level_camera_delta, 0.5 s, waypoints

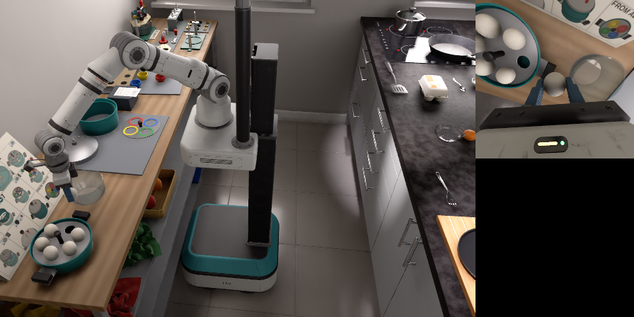R -580 969 936, -1 100 0, -35 0 94, 42. Base. Camera 1106, -1 66 75, 100 1 0

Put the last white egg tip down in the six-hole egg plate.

R503520417499501501497 B500500500
